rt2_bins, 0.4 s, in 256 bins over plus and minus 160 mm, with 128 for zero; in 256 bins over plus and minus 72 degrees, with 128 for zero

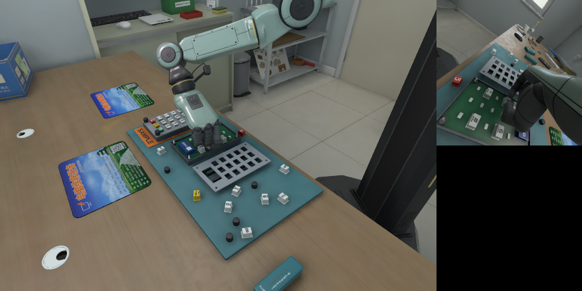R 642 87 36, -4 1 -100, -43 90 3, 5, tips 22 38 129, 24 71 131, 8 53 77, -13 51 69. Base. Camera 656 705 522, -6 -78 -62, -100 9 -2

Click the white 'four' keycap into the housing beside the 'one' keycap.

0 128 128 119 128 128 128 255 128 128 128 128 128 128 128 128 128 128 128 128 128 128 128
